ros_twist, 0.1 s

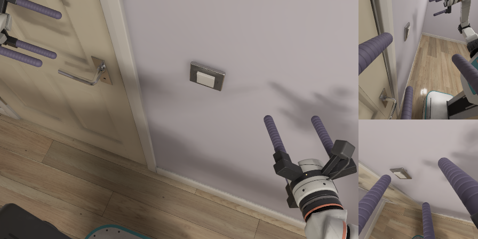R 470 -302 1318, 82 45 -37, 56 -77 31, 94. L 486 238 1300, 12 -96 -25, -90 -21 37, 116. Camera 153 -198 2006, 35 14 -92, 36 -93 0

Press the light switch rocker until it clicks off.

right_twist: {linear: {x: 0.010, y: 0.223, z: -0.078}, angular: {x: -0.29, y: -0.05, z: -0.14}}
right_gripper: {position: 0.054}
left_twist: {linear: {x: 0.000, y: 0.004, z: 0.000}, angular: {x: 0.00, y: 0.00, z: 0.00}}
left_gripper: {position: 0.116}
